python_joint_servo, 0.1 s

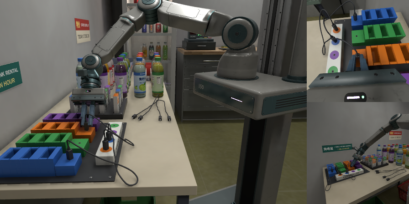R joints 53 72 50 92 -12 32 -88, 626 -58 59, 25 61 -76, 93 -37 0, 12. Torso joints 592. Base. Camera 707 685 357, -38 -87 -30, -92 40 0
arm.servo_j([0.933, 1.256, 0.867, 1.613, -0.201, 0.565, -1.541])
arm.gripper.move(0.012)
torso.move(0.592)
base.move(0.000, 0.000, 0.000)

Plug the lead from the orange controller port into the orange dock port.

arm.servo_j([0.918, 1.277, 0.850, 1.598, -0.210, 0.555, -1.544])
arm.gripper.move(0.000)
